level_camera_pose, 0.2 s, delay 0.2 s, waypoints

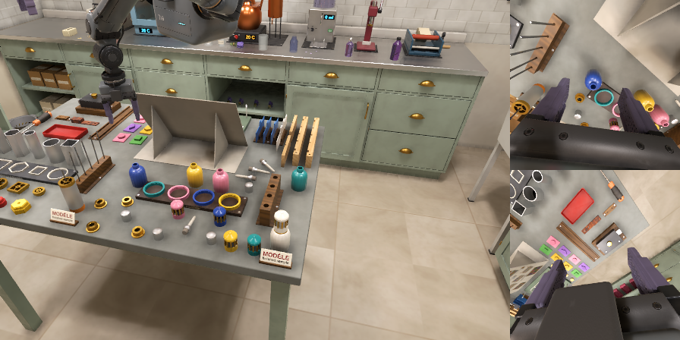R -856 258 1382, 0 100 0, -69 0 72, 94. L -435 519 1007, 0 100 0, 97 0 24, 73. Base. Camera 751, 0 59 81, 100 0 0
R286565596500600500431500572094 L391630502500600500597500524073 B500500500

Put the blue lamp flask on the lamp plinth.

L394642495500600500588500547073
